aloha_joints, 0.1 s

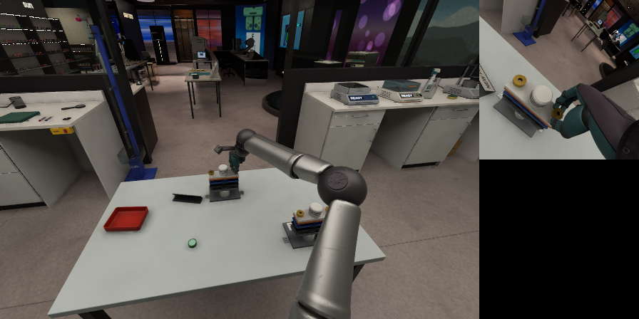R joints 38 55 68 67 -64 52 23, 725 -36 152, -1 -1 -100, 100 5 -1, 17, tips 16 32 124, 24 64 126, 5 63 125, -10 40 61, -21 39 55. Torso joints 586. Base. Camera 29 130 672, 81 -22 -54, -26 -97 0
[0.668, 0.958, 1.186, 1.174, -1.110, 0.913, 0.403, 0.18, 0.016, 0.032, 0.124, 0.024, 0.064, 0.126, 0.005, 0.063, 0.125, -0.010, 0.040, 0.061, -0.021, 0.039, 0.055, 0.586, 0.000, 0.000, 0.000]

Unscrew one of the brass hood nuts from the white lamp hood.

[0.718, 1.136, 1.411, 1.033, -0.976, 1.035, -0.245, 0.02, 0.016, 0.051, 0.117, 0.022, 0.051, 0.122, 0.006, 0.053, 0.121, -0.010, 0.040, 0.059, -0.020, 0.040, 0.054, 0.586, 0.000, 0.000, 0.000]
